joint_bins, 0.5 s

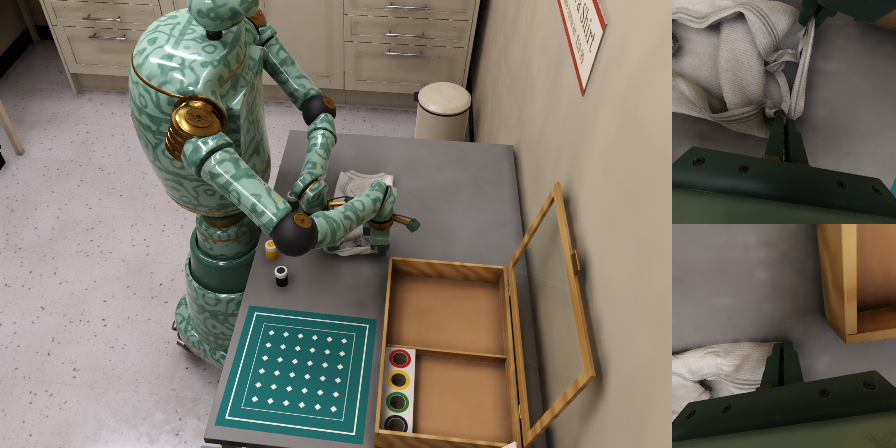R joints 73 38 -94 93 92 -79 -99, 479 -168 26, 6 11 -99, 0 -99 -11, 4. L joints 57 -19 -91 72 74 -113 129, 344 -167 27, 24 4 -97, 1 -100 -4, 4. Torso joints 351. Base. Camera 497 -1266 1261, -9 69 -72, 99 11 -1

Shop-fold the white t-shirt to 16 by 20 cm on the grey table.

127 129 128 126 130 128 125 31 127 127 128 125 124 134 125 32 128 128 128 128
